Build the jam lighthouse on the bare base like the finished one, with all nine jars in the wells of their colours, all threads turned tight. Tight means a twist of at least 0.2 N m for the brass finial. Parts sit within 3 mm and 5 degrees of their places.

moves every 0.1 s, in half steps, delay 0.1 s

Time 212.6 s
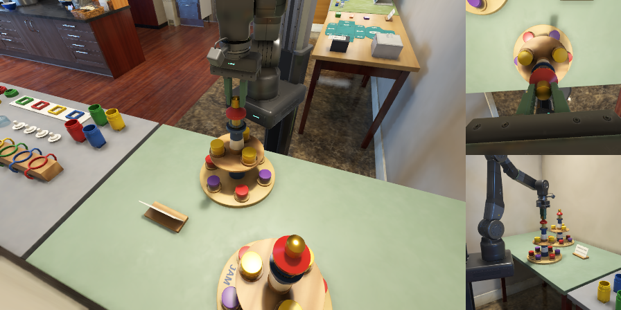C546 R502582375500600500407500537025e529477450

hold
R501500502499546498500
R501500502499592498500
R501500502500610500500
R503500501500612500500
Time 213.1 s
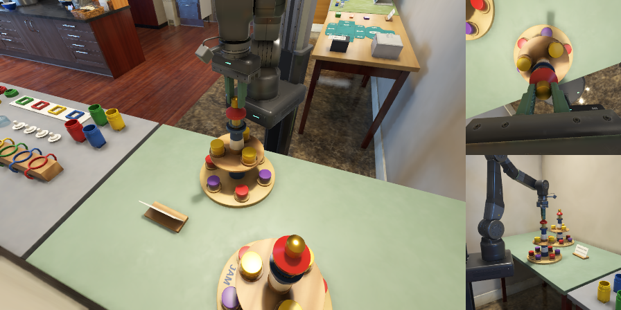C546 R502582375500600500438500579025e529477451

R503500501500612500500
R503500501500612500500
R501500502500612500500
R501500502500612500500
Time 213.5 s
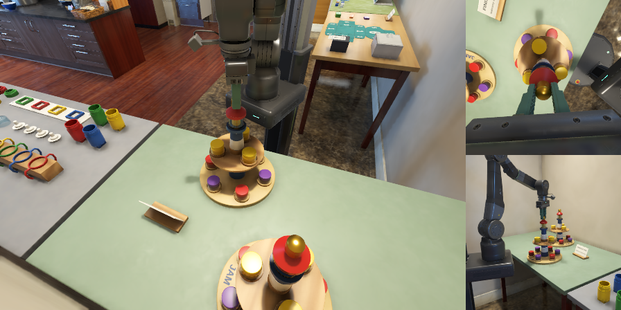C546 R502582375500600500517500599025e529477451

R501500502500612500500
R503500501500612500500
R503500501500612500500
R503500501500612500500
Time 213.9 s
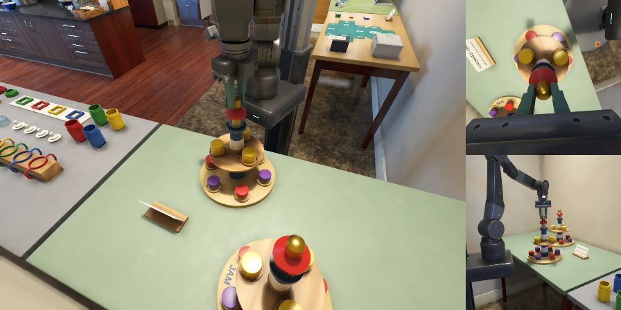C546 R502582375500600500584500554025e529477451

R501500502500612500500
R501500502500612500500
R501500502500612500500
R503500501500612500500
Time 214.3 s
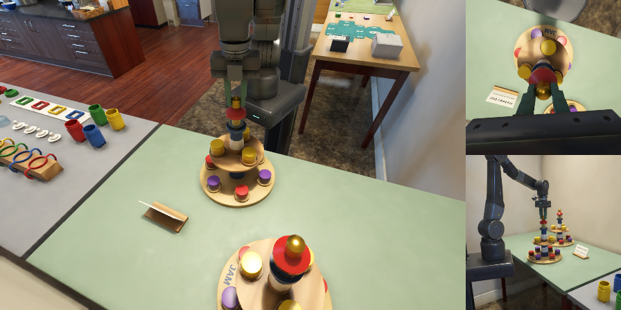C546 R502582375500600500597500475025e529477451

R503500501500612500500
R503500501500612500500
R501500502500612500500
R501500502500612500500
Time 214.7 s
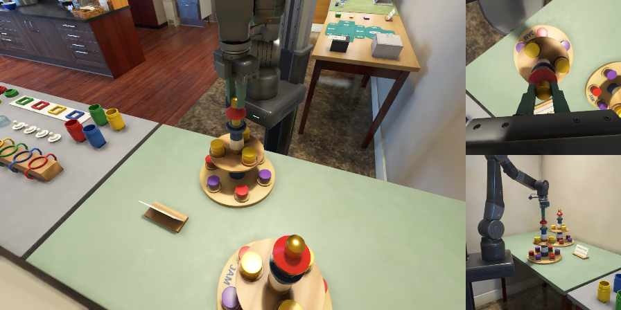C546 R502582375500600500547500412025e529477450

R501500502500612500500
R503500501500612500500
R503500501500612500500
R503500501500612500500
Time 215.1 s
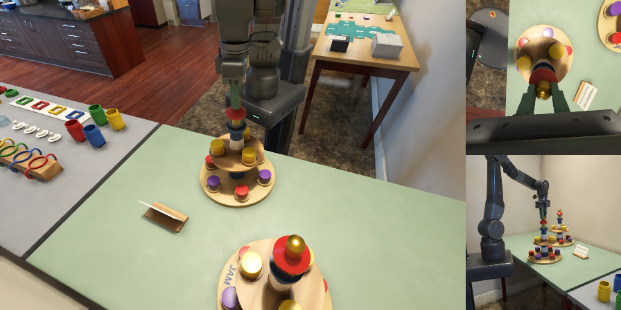C546 R502583375500600500467500406025e529477450

R503500501500612500500
R503500501500612500500
R503500501500612500500
R501500502500604500500
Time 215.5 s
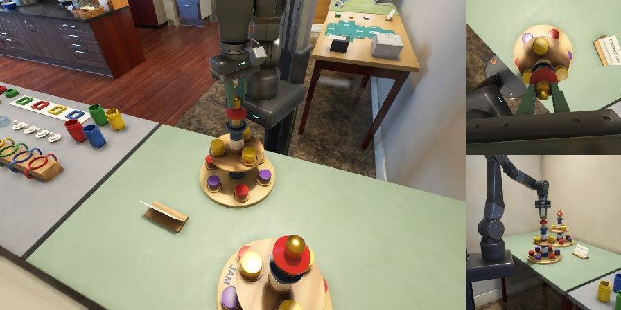C546 R502583375500600500408500461025e529477450

R501500502500566500500
hold
R503500501500504500500
hold
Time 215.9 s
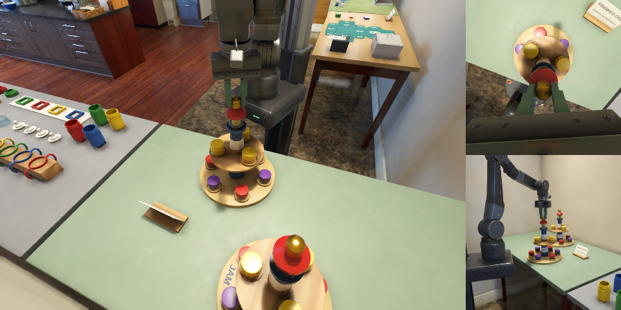C546 R502583375500600500401500489025e529477450

hold
R501500502
hold
hold
hold
R501500502500500500500
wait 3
R501500502500500500510
hold
hold
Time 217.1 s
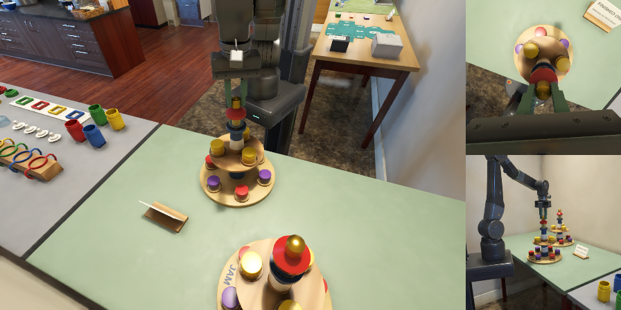C546 R503583375500600500401500490036e529477450

hold
R498498501
R498498501500470500500
R501498502500426500500
